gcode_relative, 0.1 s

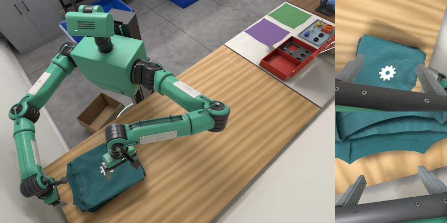R 726 8 892, 1 0 -100, 58 81 0, 100. L 539 317 1110, 28 -4 -96, 83 -50 26, 100. Base. Camera 647 615 1900, -45 -24 -86, -37 93 -7

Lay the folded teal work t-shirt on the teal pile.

T1 G91 G1 X-0.3 Y0.0 Z-2.2
